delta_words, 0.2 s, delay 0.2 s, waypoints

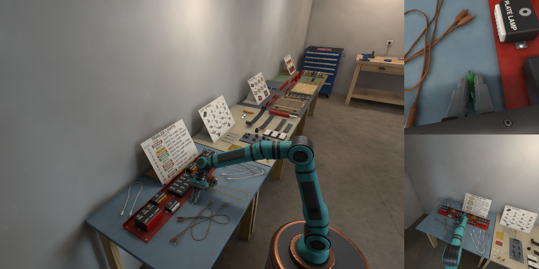R -62 1023 1018, -30 72 -63, -90 0 43, 11. Base. Camera 1859, -1 49 87, 100 1 0

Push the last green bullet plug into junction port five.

R right 2 up 53 away 4 tipaway 7 ccw 1 tipleft 2 close 10
